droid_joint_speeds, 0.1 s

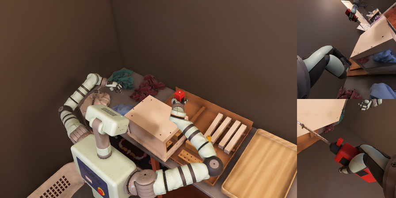R joints 87 63 -52 118 57 -58 -4, 585 -77 426, 96 -8 -28, 9 100 1, 13, tips 10 20 106, 19 51 100, 4 40 97. L joints 21 77 9 91 149 -79 -29, 496 390 301, 27 -38 -88, -51 72 -47, 0, tips 18 -37 67, 15 -40 104, 5 -37 62. Torso joints 219. Base. Camera -223 -627 1373, 50 52 -69, 65 -75 -9

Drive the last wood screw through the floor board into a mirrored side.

[-0.01, 0.03, 0.01, 0.02, 0.00, 0.01, -0.01, 1.00, 0.000, 0.000, 0.000, 0.000, 0.000, 0.000, 0.000, 0.000, 0.000, 0.00, 0.00, 0.00, 0.00, 0.00, 0.00, 0.00, 1.00, 0.000, 0.000, 0.000, 0.000, 0.000, 0.000, 0.000, 0.000, 0.000, 0.000, 0.000, 0.000, 0.00]
